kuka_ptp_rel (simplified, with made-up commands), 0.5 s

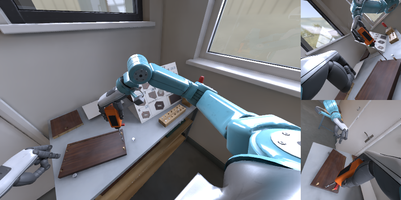R joints 78 39 -51 119 75 -80 11, 473 -83 993, 4 4 -100, 51 86 5, 37, tips 13 18 128, 21 69 129, 3 69 131. L joints 75 72 -84 136 13 -22 62, 466 131 938, 40 -40 -82, -58 58 -57, 0, tips 21 -44 80, 17 -48 125, 6 -43 74. Torso joints 235. Base. Head -35 39. Camera 168 -49 1300, 63 -45 -63, -58 -82 0

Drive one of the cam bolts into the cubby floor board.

R: PTP_REL {A1 1.11, A2 -0.49, A3 0.38, A4 -0.25, A5 0.75, A6 -0.91, A7 0.45}
R: GRIP(21.7)
L: PTP_REL {A1 -0.05, A2 0.05, A3 0.03, A4 0.06, A5 -0.07, A6 0.00, A7 0.04}
